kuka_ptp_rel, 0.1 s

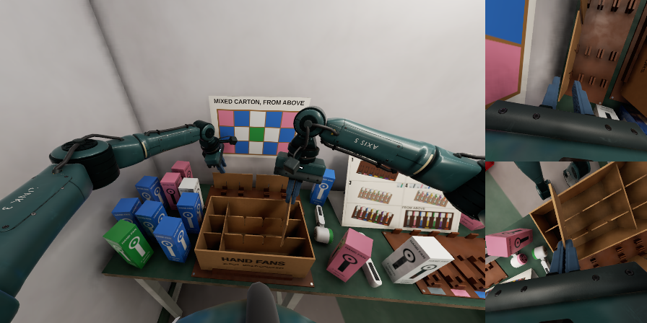R joints 85 31 -78 97 -81 101 -97, 424 -97 235, -19 6 -98, 25 97 1, 2. L joints 86 23 -96 56 93 -62 -58, 654 140 143, 26 -21 -94, -97 -1 -26, 24. Torso joints 418. Base. Head 5 36. Camera 116 7 575, 81 7 -59, 9 -100 0

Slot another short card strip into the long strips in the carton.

R: PTP_REL {A1 -0.24, A2 0.19, A3 -0.07, A4 0.58, A5 -0.19, A6 -0.17, A7 -0.47}
R: GRIP(0.2)
